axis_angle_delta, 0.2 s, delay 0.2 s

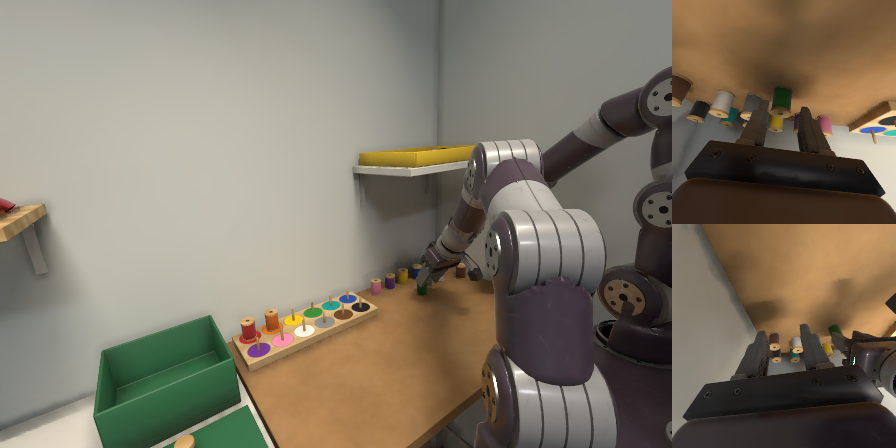R 361 -260 934, 35 0 -94, -1 100 -1, 44. L 481 -123 860, 55 -7 -83, 13 99 0, 41. Base. Camera -58 519 1246, 81 -52 -25, -55 -83 -7

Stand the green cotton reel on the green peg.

left position: 0.9 -0.2 -1.1
base: 0.0 0.0 0.0
